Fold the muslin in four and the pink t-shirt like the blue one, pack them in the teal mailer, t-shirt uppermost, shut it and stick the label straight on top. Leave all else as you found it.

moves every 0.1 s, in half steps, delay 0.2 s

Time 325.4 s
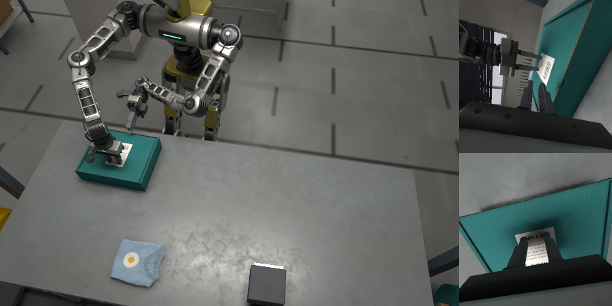C558 R386782415500600499402500519033e361713481 L397772448481520404504598520012e467750462

hold
R500506504 L514488497500500500508e515506494
R501500511 L529476495502500499518e533512488
R505498525 L542472490506506499500e553518484
R507498537502500499500 L549470488508510498510e571522483
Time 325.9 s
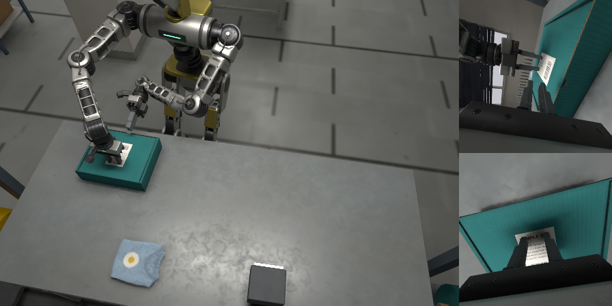C558 R386782415500600499402500519033e360713482 L399770448481520404504598520030e470751461

R508500539 L557470486508512498500e582524486
R506502535 L565470484508512498510e589524491
R503502521 L576470480508510498500e598526499
R501502506 L588468477508506498510e606526508
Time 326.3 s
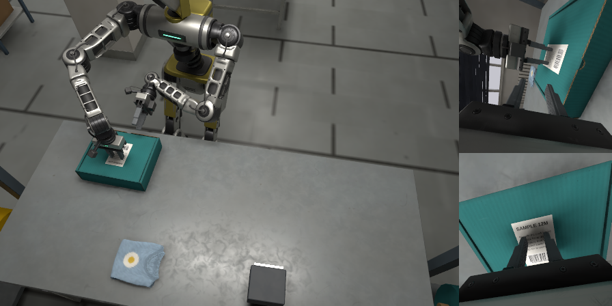C558 R388782423500600500402500519033e354712486 L410763445474527407507596526050e488756458

R502504499 L596470475508506498500e609508502
R502506499 L596472475508506498510e607484490
R500510500 L579478480507506496500
R500512500 L554486485507504496500
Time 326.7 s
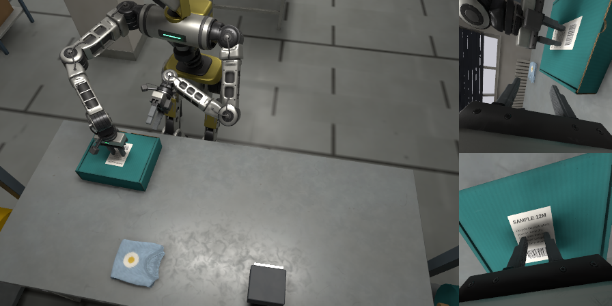C558 R388783425500600500402500519033e354712486 L429757440469533411511594532070e511758458

R500516500 L527494491
R500520500
hold
R500522500
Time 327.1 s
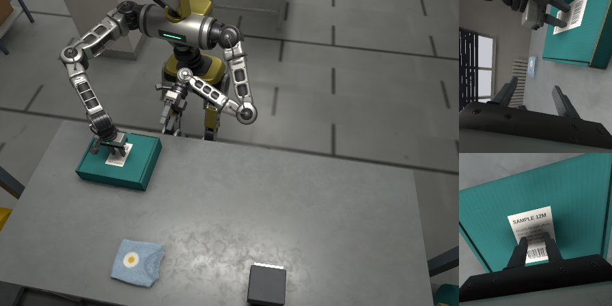C558 R388783425500600500402500519033e354713486 L440754438467537413513593535070e520754457

hold
hold
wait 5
R502514503 L500502496
R503506510504498500500
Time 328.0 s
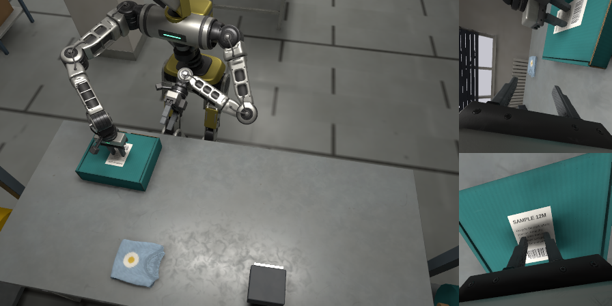C558 R388783424500600499402500519033e354713486 L439754438468537413513593535070e520755457

R507506524
R510506538
R509506543
R506508538
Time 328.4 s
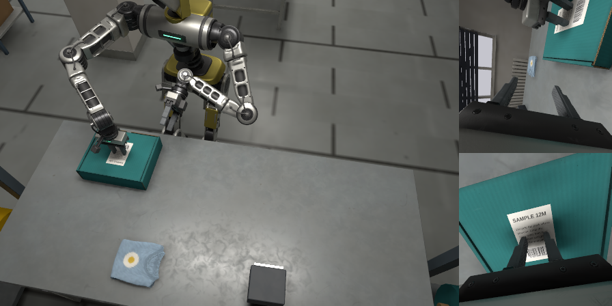C558 R389783428500600500402500519033e351712488 L439754438468537413513593535070e520755457

R503514526
R502520512
R500524507
R500528507
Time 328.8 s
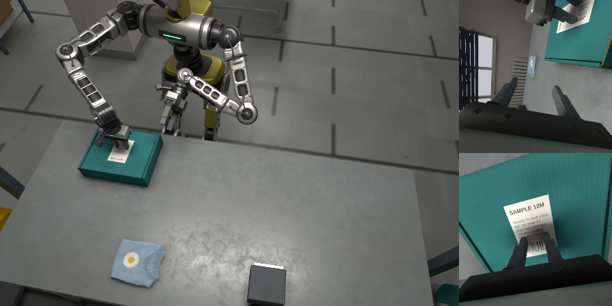C558 R390783433500600499402500519033e348712490 L439754438468537413513593535070e520755457

hold
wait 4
R500516507
R500502507
R500494507
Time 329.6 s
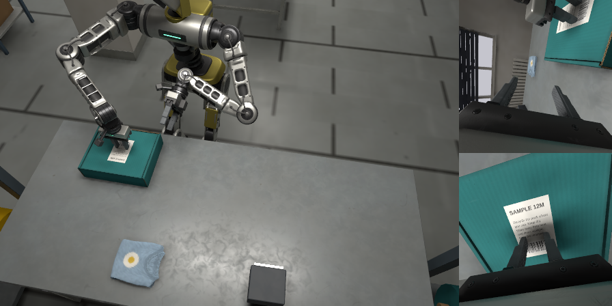C558 R390783433500600499402500519033e348712490 L440754438468537413513593535070e520755457

R500488504e498486501 L498498501
R501486511500500500500
R503494521
R504502528
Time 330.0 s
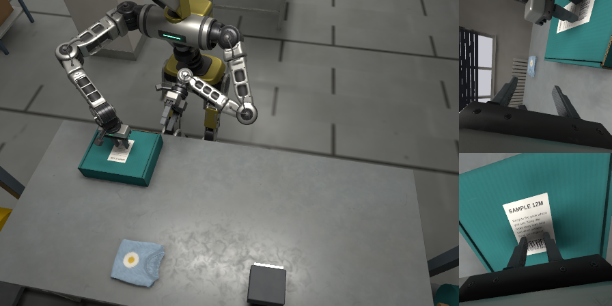C558 R390781434500600501402500519033e348710491 L439754438468537413513593535070e520755457

R503506526
R502512515
R500518504
hold
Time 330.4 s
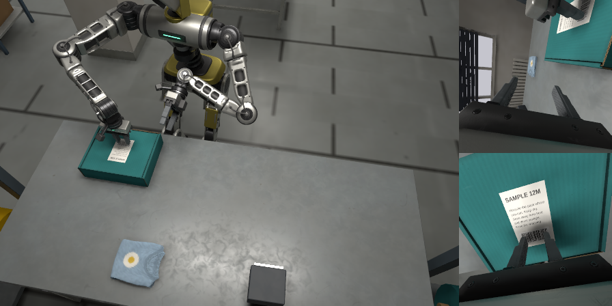C558 R391781439500600501402500519033e345710493 L439754438468537413513593535070e520755457

R500506500
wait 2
R500508500
R500510500
hold
R500512500
hold
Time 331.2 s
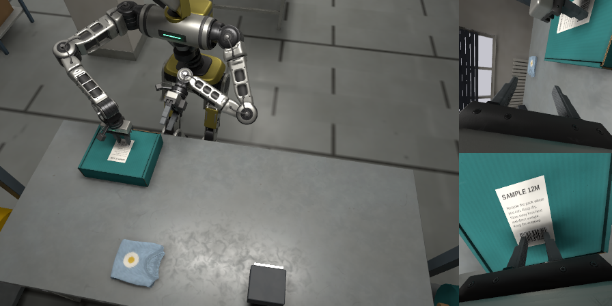C558 R391783440500600500402500519033e345711493 L439754438468537413513593535070e520755457

hold
R500514500
hold
R500512500
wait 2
R500494500
R500476500
R500456500
R498450501500500500507
R488446502
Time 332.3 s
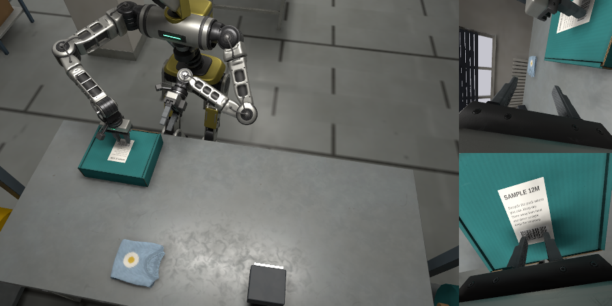C558 R391778440500600501402500519033e345709493 L439754438468538413513593535070e520755457

R471444510500500500508
R453440518
R437440522500500500507e464466546
R429448525
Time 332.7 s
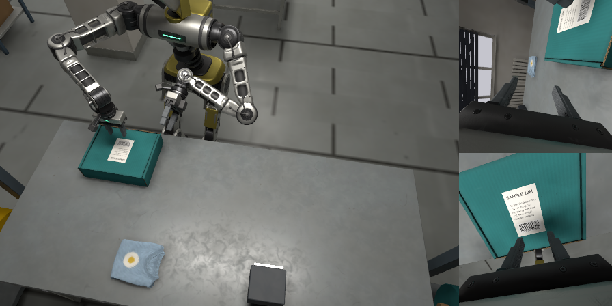C558 R385766442500600501402500519048e340704498 L439754438468537413513593535070e520755457

R426458528502498499504
R431468528502488499500
R433476527500478500504
R434482526501474502500
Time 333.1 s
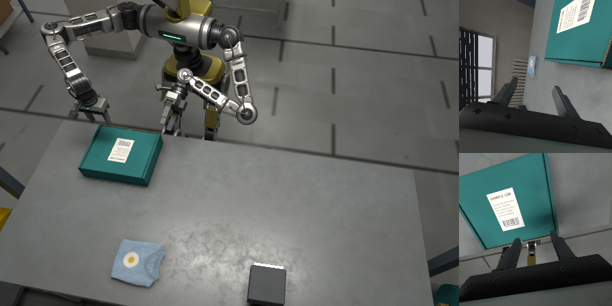C558 R369756448501600501401501515059e333700509 L439754438468537413513593535070e520755457

R434484529501472502504
R432486530500472500500
R429488533500472500504e481496552
R429488533500474500500e485492550
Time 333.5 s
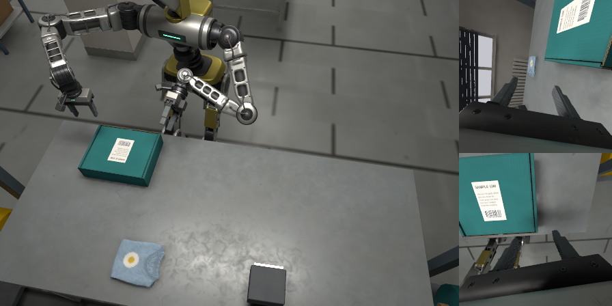C558 R357753453500600501400500497067e329700517 L439754438468537413513593535070e520755457

R428490534500474500504
R426494535500472500500
R429498533501474502500
R456500520501484502500
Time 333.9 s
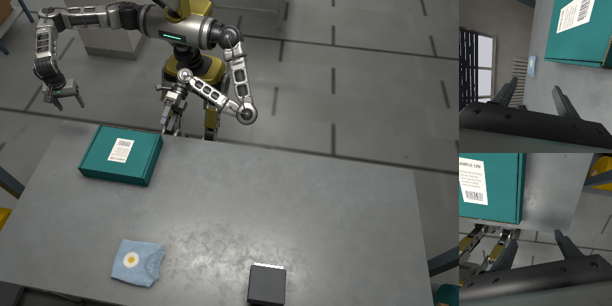C558 R341750460501600501403501477075e325699529 L439754438468538413513593535070e520755457

R485500506
hold
hold
hold
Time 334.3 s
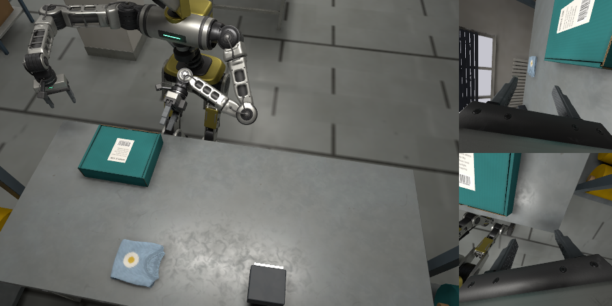C558 R333750464500600501405500468075e324700535 L439754438468537413513593535070e520755457

hold
hold
hold
hold
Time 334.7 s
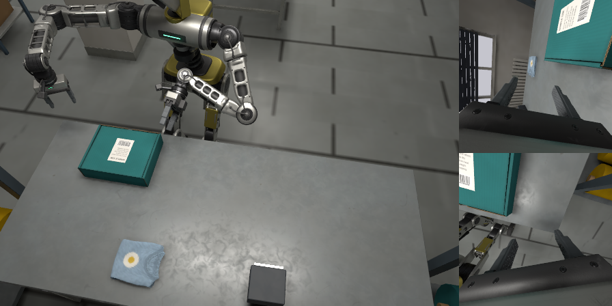C558 R334750464500600501405500468075e324700534 L439754438468537413513593535070e520755457

hold
hold
hold
hold
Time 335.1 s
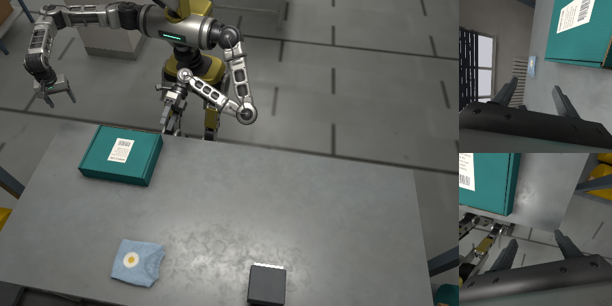C558 R334750464500600501405500468075e324700534 L439754438468537413513593535070e520755457

done
